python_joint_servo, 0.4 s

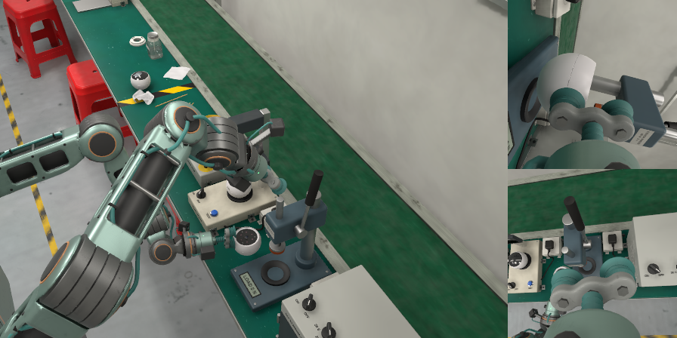R joints 142 14 60 70 65 -24 142, 670 -131 496, 61 9 -79, 16 -99 1, 40. L joints 105 -1 20 97 -19 76 -127, 672 53 119, 97 -22 -6, 6 -2 100, 0. Torso joints 613. Camera 310 -742 1192, 34 64 -69, 89 -46 1
right.servo_j([2.478, 0.238, 1.052, 1.228, 1.131, -0.427, 2.470])
right.gripper.move(0.040)
left.servo_j([1.834, -0.025, 0.341, 1.700, -0.324, 1.322, -2.219])
left.gripper.move(0.000)
torso.move(0.613)

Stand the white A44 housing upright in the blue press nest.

right.servo_j([2.477, 0.240, 1.053, 1.232, 1.130, -0.424, 2.472])
left.servo_j([1.773, -0.064, 0.471, 1.593, -0.278, 1.276, -2.292])
